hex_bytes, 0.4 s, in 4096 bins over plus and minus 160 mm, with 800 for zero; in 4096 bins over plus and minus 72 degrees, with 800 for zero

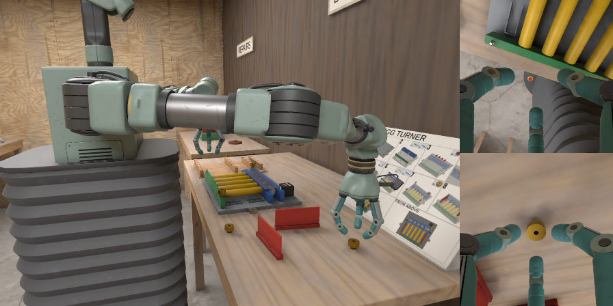R 307 338 652, 0 100 1, -51 0 -86, 40, tips 0 -28 147, 24 14 146, -25 14 146. L -88 223 1120, 0 100 0, 90 0 -44, 54, tips 0 35 147, 31 -18 147, -31 -18 147. Base. Camera 387, 0 21 98, 100 2 0

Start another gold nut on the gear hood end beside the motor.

7D98179507F7812800B838008008008008008008008008008008008008008008009E1800800800800800800800800800800800800
